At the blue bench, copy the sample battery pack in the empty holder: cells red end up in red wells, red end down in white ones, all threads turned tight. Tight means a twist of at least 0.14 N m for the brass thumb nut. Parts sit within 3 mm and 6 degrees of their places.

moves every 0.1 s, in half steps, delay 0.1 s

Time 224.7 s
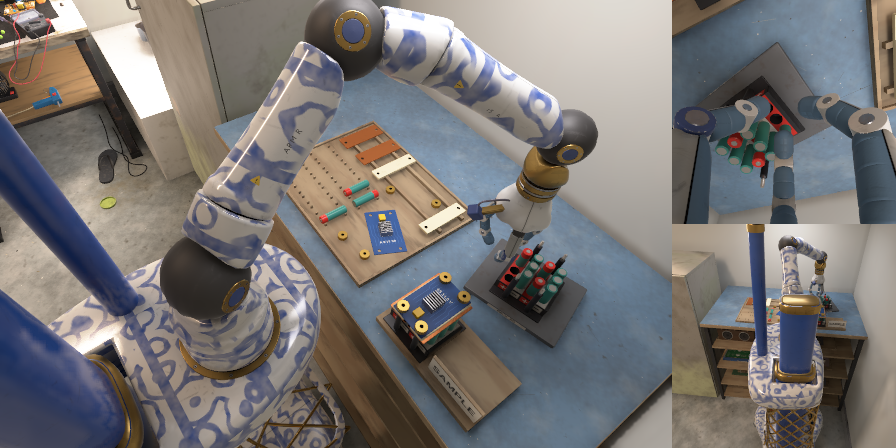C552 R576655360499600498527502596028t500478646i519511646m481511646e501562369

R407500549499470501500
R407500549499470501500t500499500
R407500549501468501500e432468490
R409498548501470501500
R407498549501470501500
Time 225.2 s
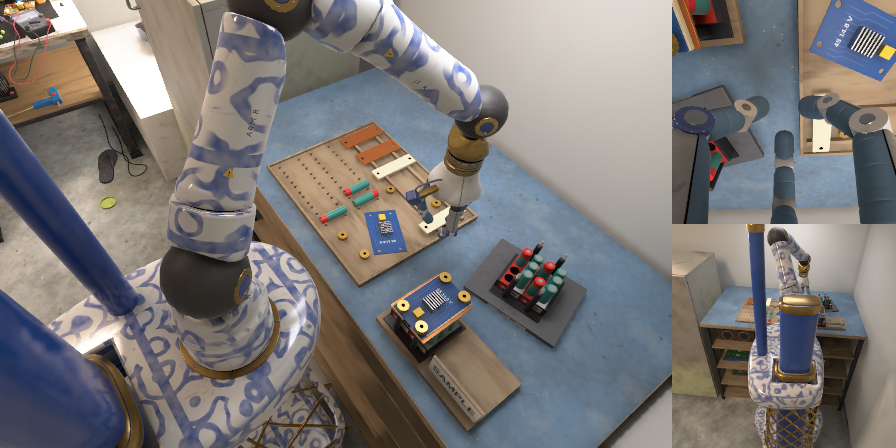C552 R553656372500600499501501600029t500478646i519511646m481511646e481551368

R407500549501470501500
R407500549499470501500e446480481
R407498549499470501500e447484482
R407498549501470501500e454484478
R409502548501470501500e462486479
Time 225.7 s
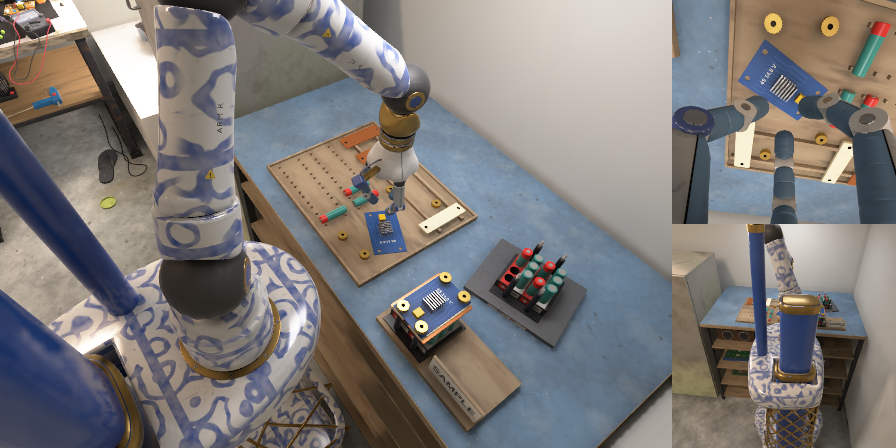C552 R526655388500600499471501596029t500477646i519511646m481511646e465544362

R413510547501468501500e467492488
R420522542501468501500e473500499
R441544532501480501500
R464564520501492501500
R485570510
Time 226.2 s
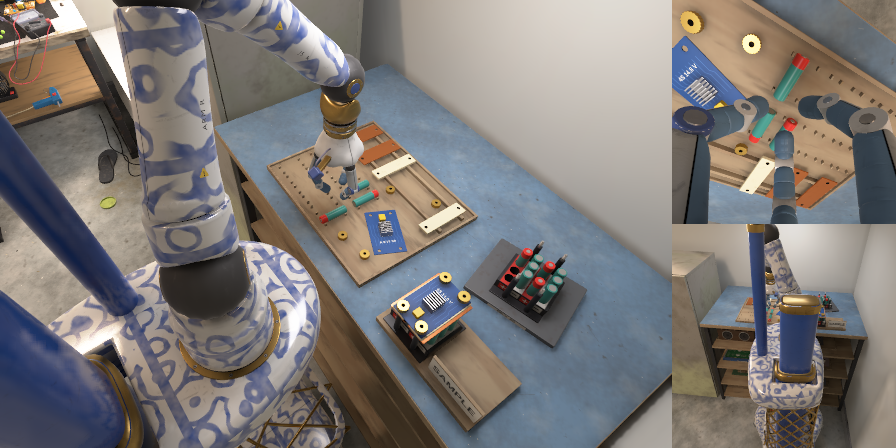C552 R504661399500600500446500584029t500477646i519511646m481511646e457544361

R494566503
R499540499
R501512499
hold
hold
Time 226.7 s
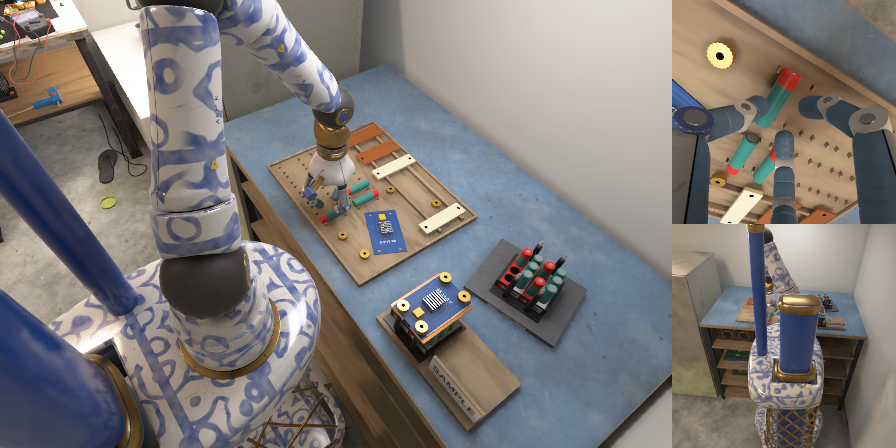C552 R502674401500600500446500584029t500477646i519511646m481511646e459549370

R500500500500500500500
hold
R501508499
R503524500
R503532500
R500532500
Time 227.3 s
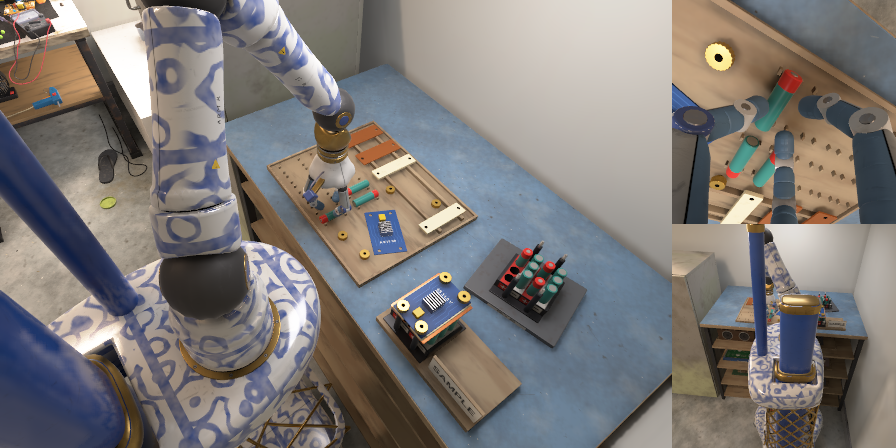C552 R502675401500600500446500584029t500477646i519511646m481511646e460550371

R500522500
Re497508509
Rm499501501
Rt500501501i501501501m498501501
Rt500499501i497499501m503498501
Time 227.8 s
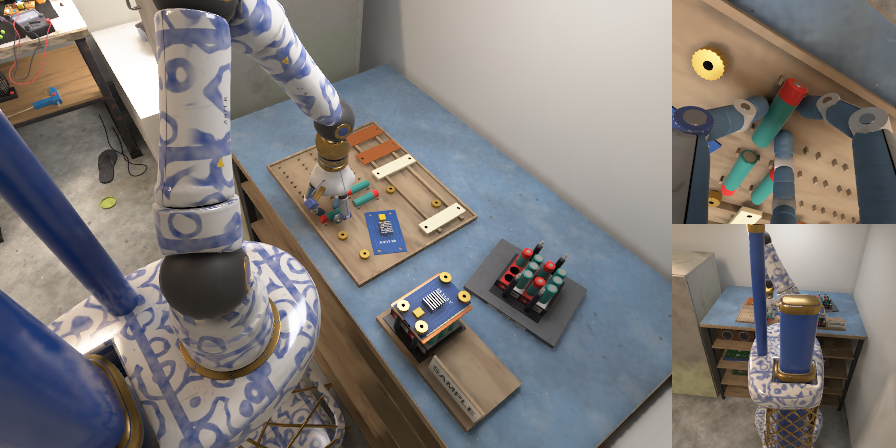C552 R502681401500600500446500584028t500477646i519511646m482511646e461553375

Rt500499500
Ri496498500m504498500
Ri495497500m505497500
Ri495497500m505497500
Ri495497500m505497500
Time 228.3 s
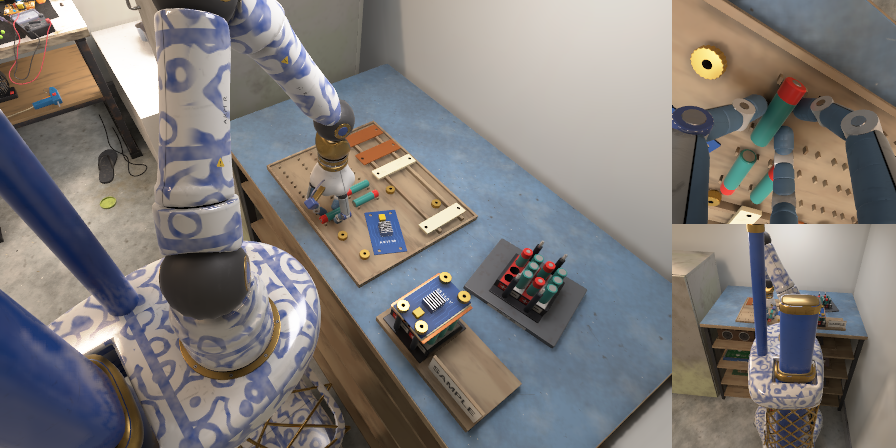C552 R502681401500600500446500584023t500475647i514509647m486508647e461553375

Ri495497500m501500500
Ri495497500
Ri494496499
Ri494496499
Ri494495499
Rt500503499i496497497m504497498
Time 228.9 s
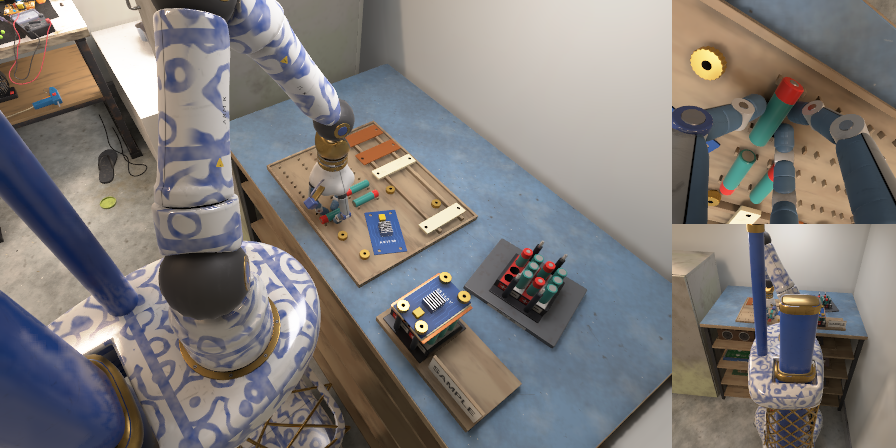C552 R502681401500600500446500584018t500475647i509506648m487508647e461553375

hold
Rt500504499i496497497
hold
hold
R500468500
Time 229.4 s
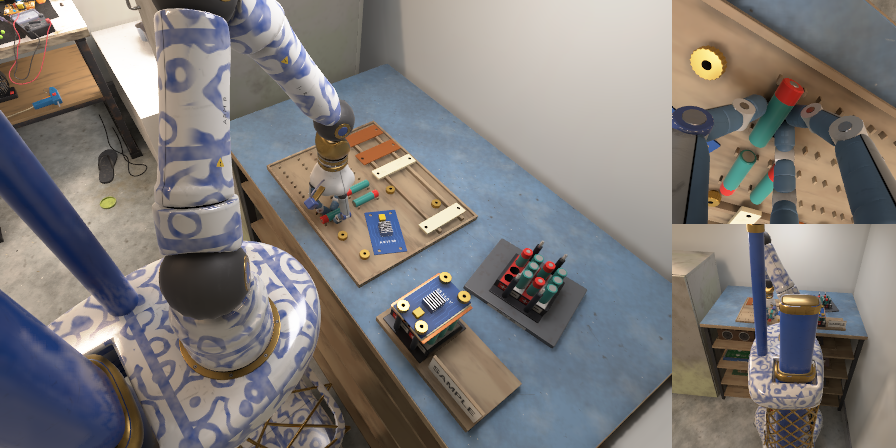C552 R502681401500600500446500584014t500476647i506506647m490507646e461553375

R499436501499498501500
R485434510496500507500
R471450522489500514500
R457472536483500523500
R445488545481500529500e498534545
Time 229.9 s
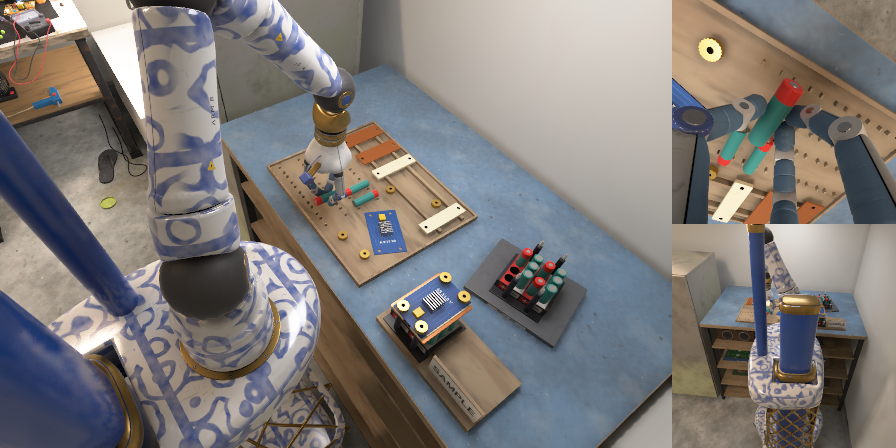C552 R498669403494600497445500584014t500475647i506506647m490506646e457548368

R440498548478500531500e501544557
R437502548479500533500e508548555
R437502548479502533500
R436502549479502533500
R436502549481500534500
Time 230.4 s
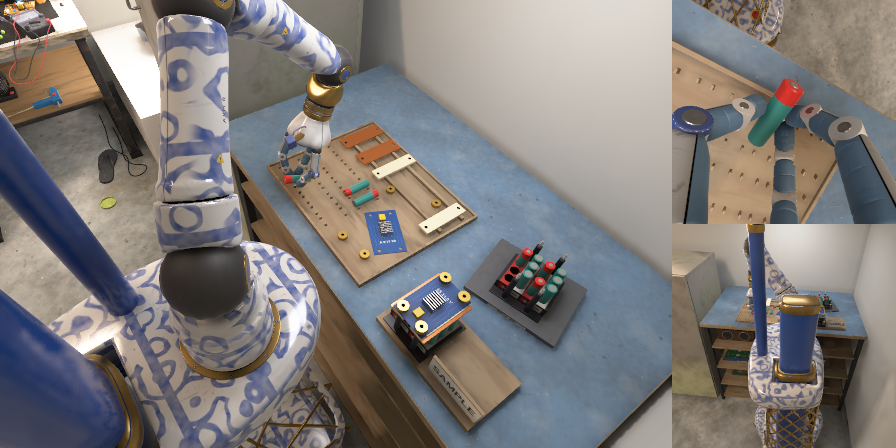C552 R480667417465591477446501584014t500475647i506506647m490506646e458559381

R438502549481500534500
R438502549481502534500i499496499
R437504548479502533500e519574546
R443510542479502533500
R450520538481502531500
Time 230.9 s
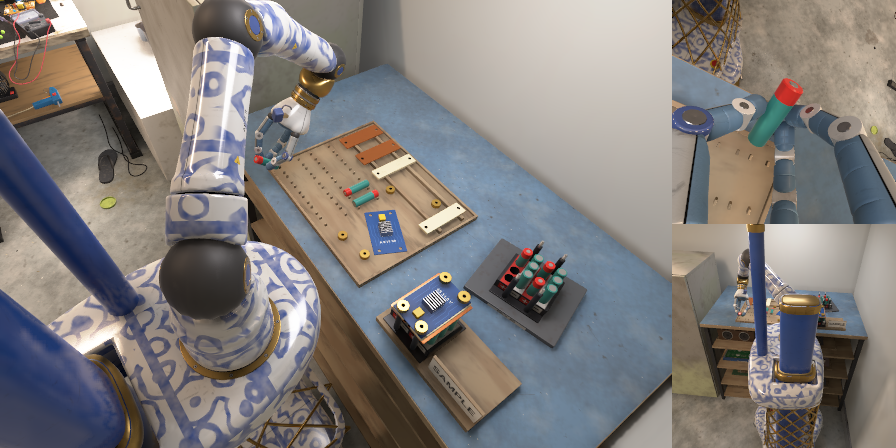C552 R462667429441571461445501584014t500475647i506506647m490506646e463576394

R466536526490502521500
R480546514
R490530504500502503500
R499510501
R500502500
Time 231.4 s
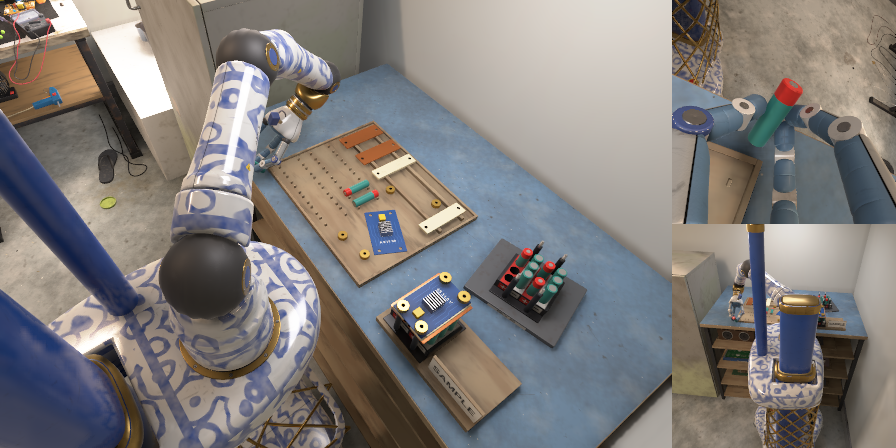C552 R455675434433560457446500584014t500475647i506506647m490506646e467591401

hold
R500500500
R503508503
R503516506
R506512508
R510504507
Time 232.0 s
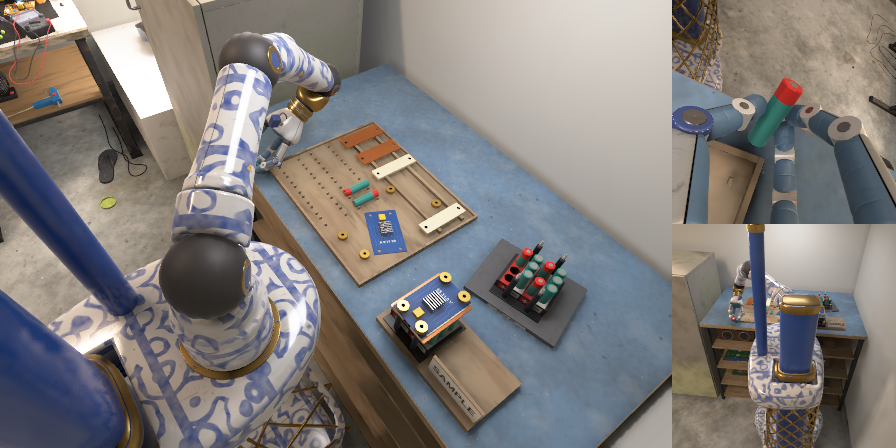C552 R456677435433560457446500584014t500475647i506506647m490506646e468593401

R513500507499500501500
R510498507496500501500
R509498508494500500500
R510500507494500497500
R511500508494502497500
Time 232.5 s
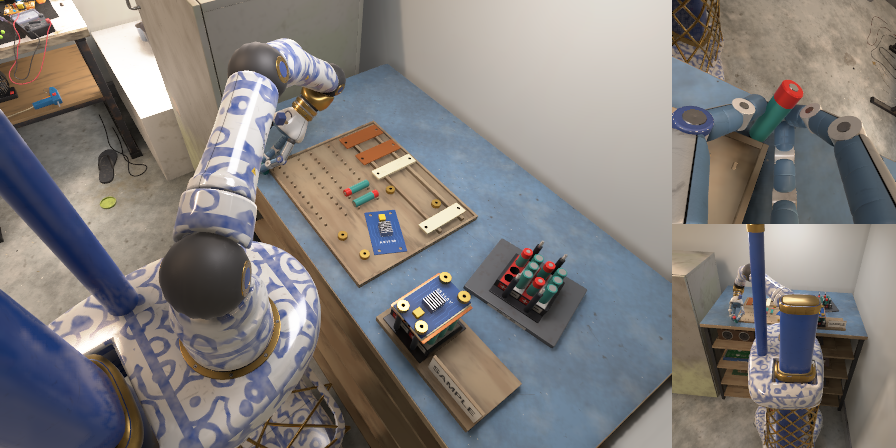C552 R458677437433559455446502584014t500475647i506506647m491506646e470598402

R511502508496502499500
R510502507496500501500m500499500
R506502506497500500500
R504500504
hold
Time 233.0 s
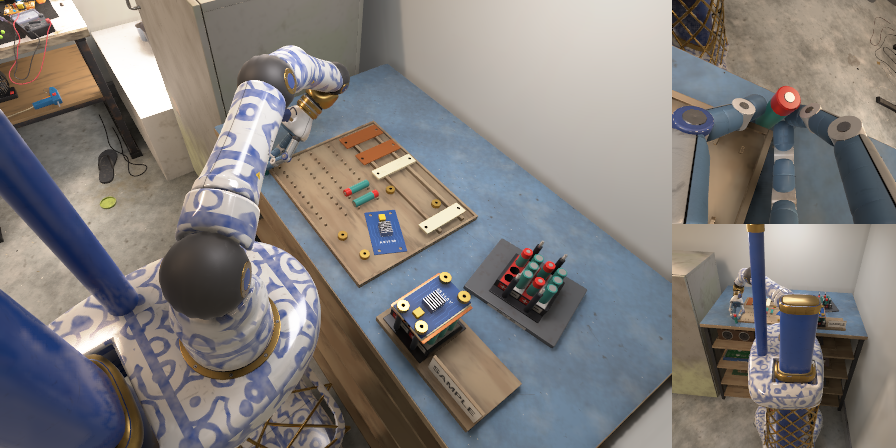C552 R461678439433557453446506584013t500475647i506506647m491505646e473603403

hold
hold
R499498499510498487500t500502499i499498499
R497494497519498471500t500501500i499500500e445424488
R496488493525498466500t500499500i501501500m499501500
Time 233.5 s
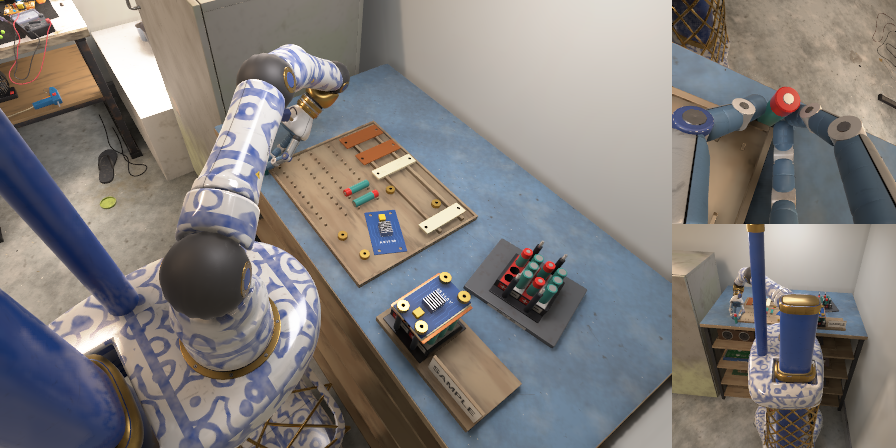C552 R461678439435561454446506584013t500475647i506506647m491505646e471600403

R497484492526498464500t500498500i502501500m498501500
R498482490525498466500t500497500i503501500m497502500
R496482490525498466500t500497500i503501500m497502500
R496482490526498464500t500499500i505502500m495503501e430428454
R496482490524498464500t500502500i509504500m494504501
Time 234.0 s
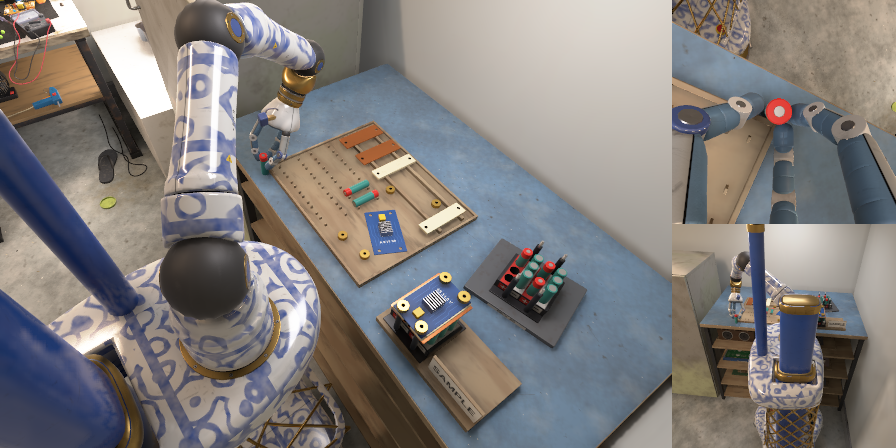C552 R461675438460587472447503585019t500472647i509507647m488506645e455576394

R496482490524498464500t500504500i509503500m495503501
R497484492525498466500t500505500
R497488492526498464500t500504500m498501500
R496492493524498467500t500503500i497498500m503499500
R496496496514498480500t500506500i495497500m504498500
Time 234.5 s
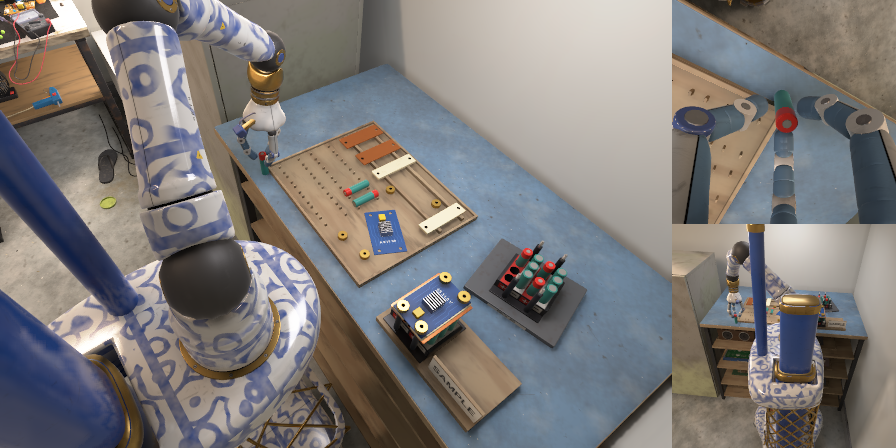C552 R461671436487599492447500585028t500476647i518511647m482510647e439561380

Rt500506500m504498500
R499500501500500497500t500506500i495497500m504497500
Rt500506500i495497500m505497500
Rt500506500i499500500m501500500
Rt500504498i495497497m505498497
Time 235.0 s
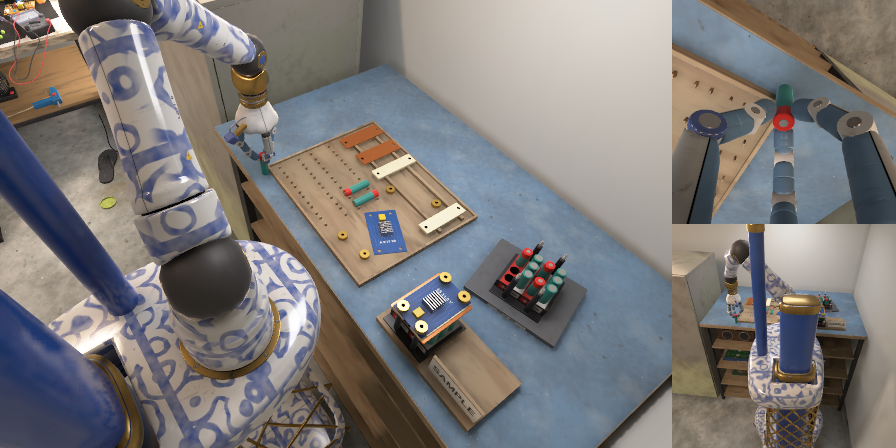C552 R461671436500600501446499584016t500484648i513508648m486508647e434559376

Rt500505496i491494494m508495495
R500498500
R501486499i492495496
R500472497i493496496e494490486
R499466499
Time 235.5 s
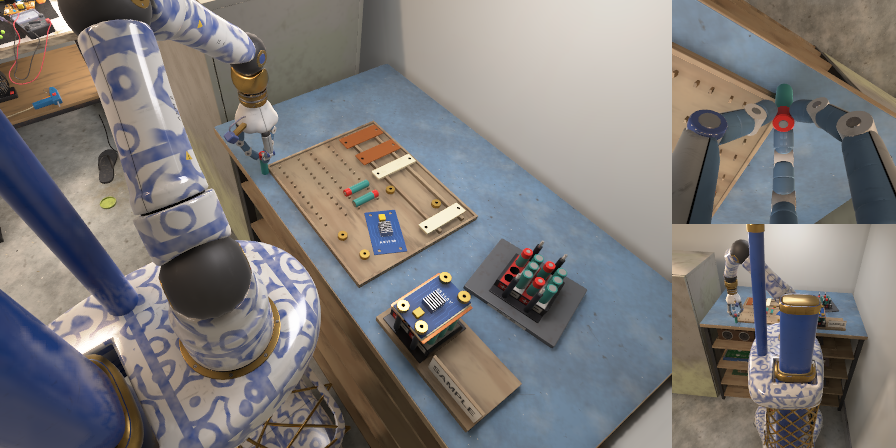C552 R461670436500600500446500584014t500485646i512507647m486507647e434558375

R497468500
R500480500
R501492499
hold
hold
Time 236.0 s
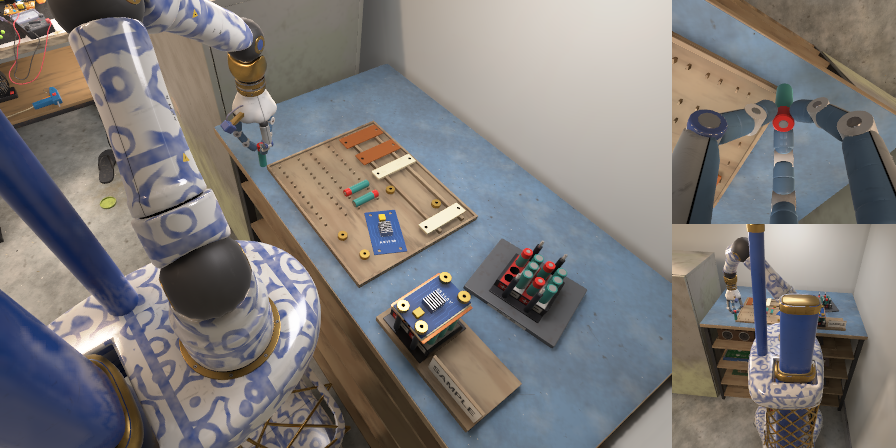C552 R461663435500600500446499584014t500485646i513507646m487507646e434556372

R500466500
R501432499
R514416488
R534418480499504499500e516468460
R559444465499506499500e522472466
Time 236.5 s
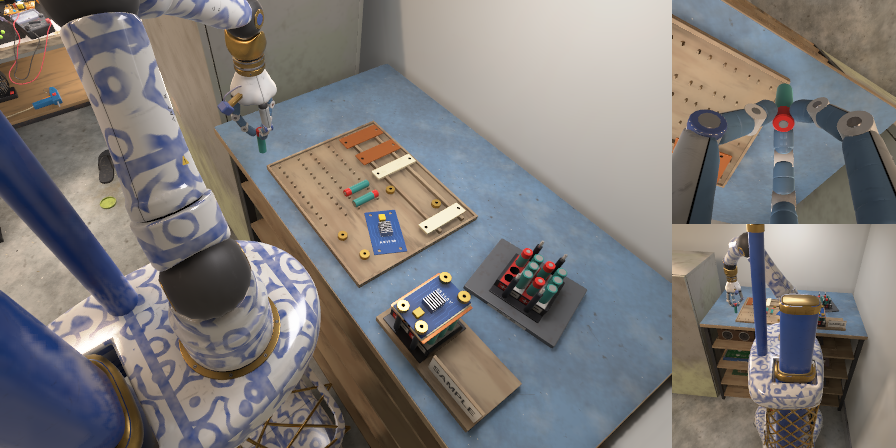C552 R463649434500600501446499584014t500485646i513507646m487507646e436550366

R578474451499508499500e531476474
R590492445497510500500e535480481
R591500444497510500500e535484487
R591500444499510499500e534486488
R590500442499510499500e534488488
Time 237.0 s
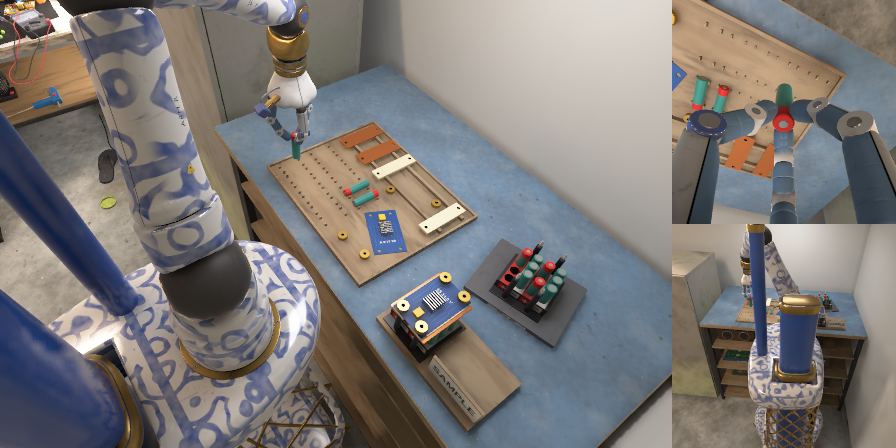C552 R482644421500600500453500588014t500485646i513507646m487507646e445544359

R590500442499510499500e534492494
R591500444499510499500e533494498
R590500445499510499500e533498501
R590498445499508499500e533500504
R590498442499508499500e534502508
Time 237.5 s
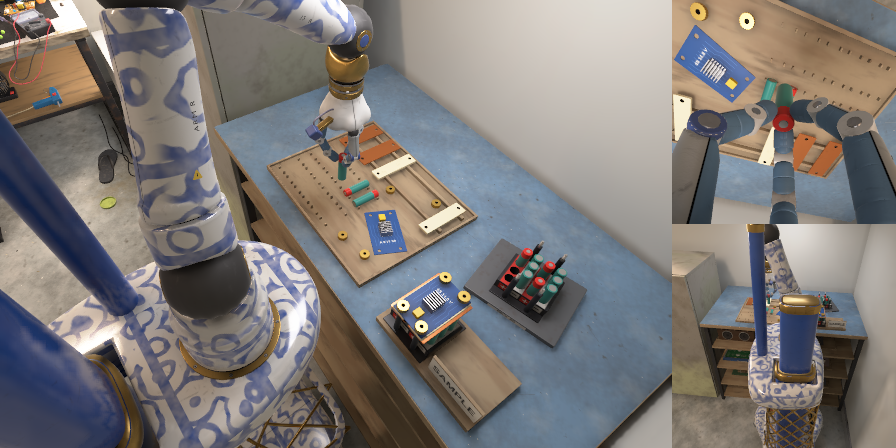C552 R507644406500600500461500592014t500485646i513507646m487507646e454542357

R588500444499510499500e537506514
R590500445499510499500e540508516
R591500446499510499500e543512516
R590500445499510499500i493497497m508497496e547514518
R590500445500510497500e550516518
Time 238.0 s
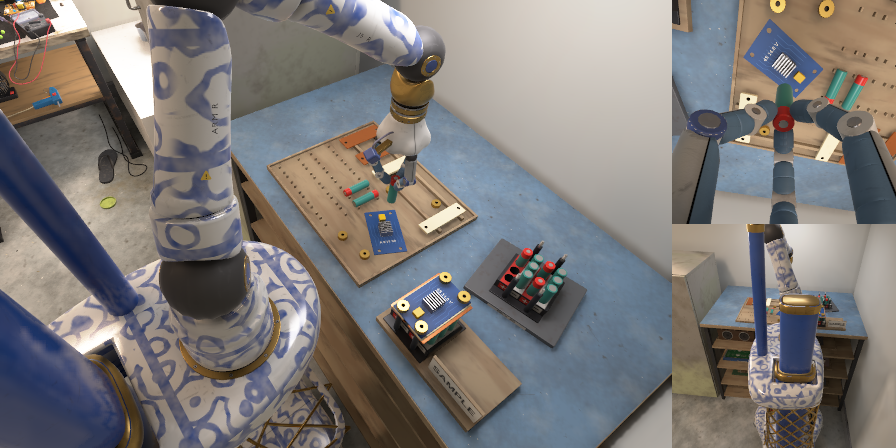C552 R532644390500600499469501595014t500485646i513507646m487507646e466544361

R591500444500510497500e555518518
R591500444499510499500e560522513
R588498444499510499500e562524510
R590500442500508497500e565526508
R591500444500508497500e569530506
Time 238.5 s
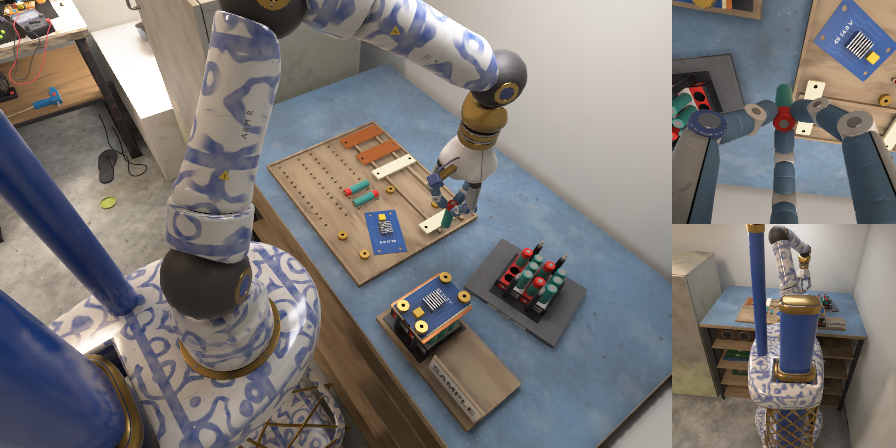C552 R557644374500600498478502598014t500485646i513507647m487508646e482549365

R590500445500510497500e572534500
R590500445500510497500e573536493
R587502445500510497500e575540489
R571522455501508499500
R550544468501506499500
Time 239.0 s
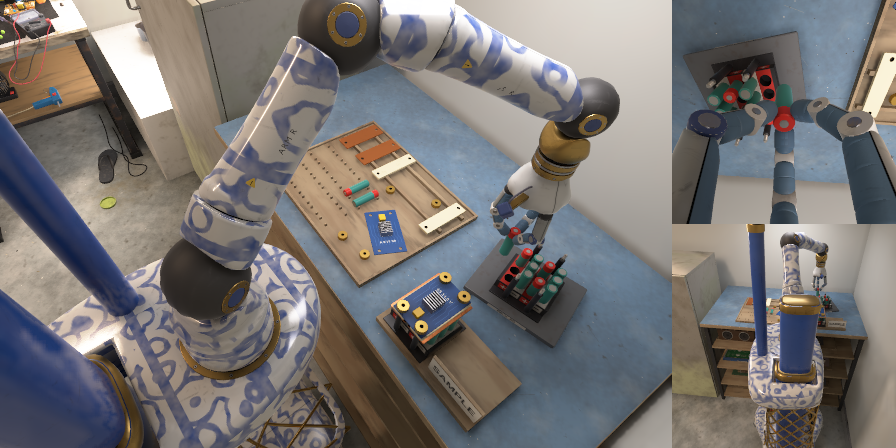C552 R583645357501600497488503599014t500485646i513507647m487508646e502559365

R527554484
R510554496
R500546500
R499536501499500499500
R499518501
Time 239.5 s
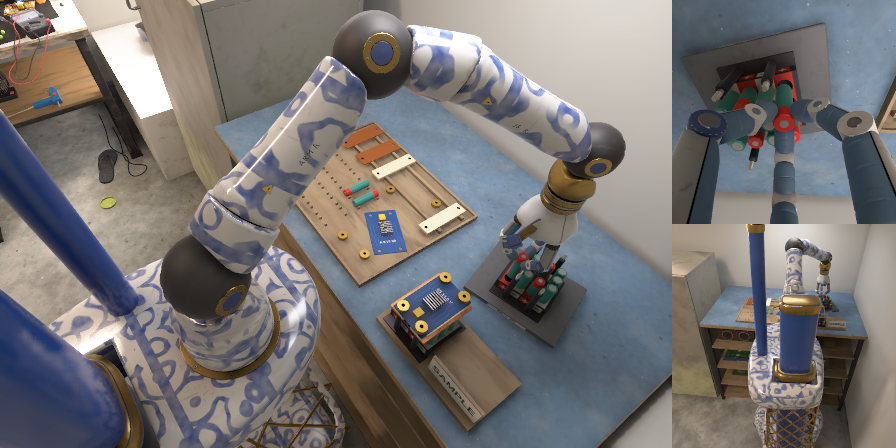C552 R588657354501600498489502599014t500485646i513507647m487508646e511567364

Rt500505498i492497496m507496496
hold
hold
R501500501501500501500
R503502500503500503500
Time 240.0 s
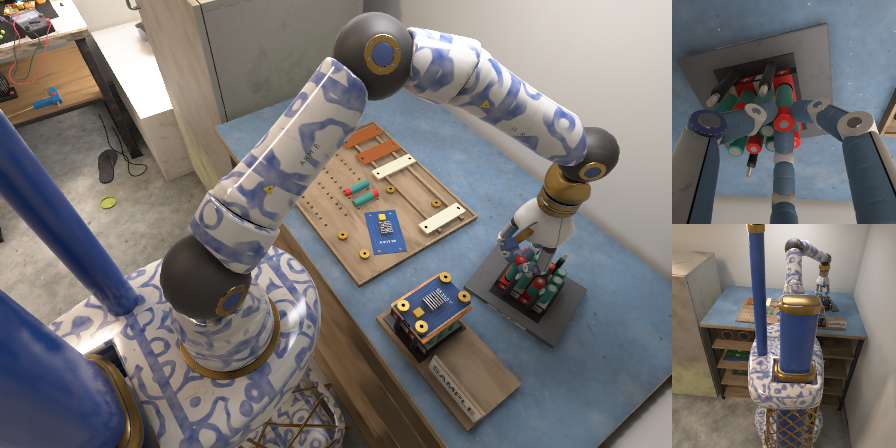C552 R588660354501600497489503599014t500485646i512508647m487508646e512568365

R503508500503500503500
R500512500
R500518500
R500522500e506512508
R500516500
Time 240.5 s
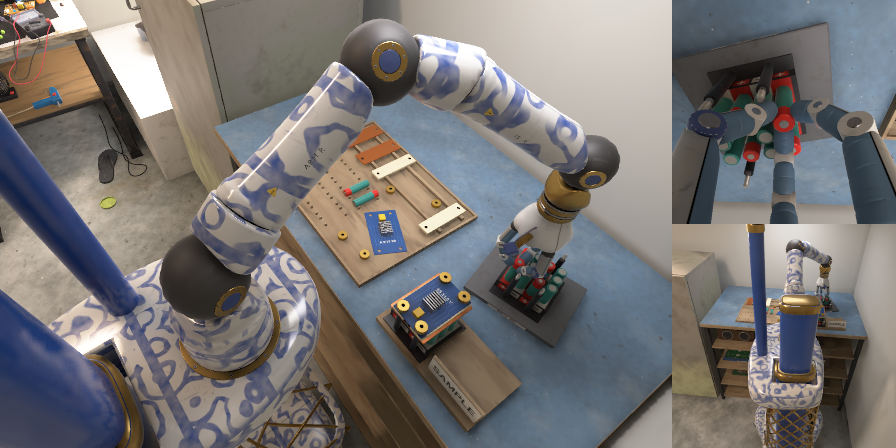C552 R589663354499600499489501599014t500485646i512508646m487508646e514569364

hold
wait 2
Rt500504499i494497498m506497498
Rt500501499i498499499m502499499
Rt500499500i501500500m499500500
Rt500499500i501501500m499501500
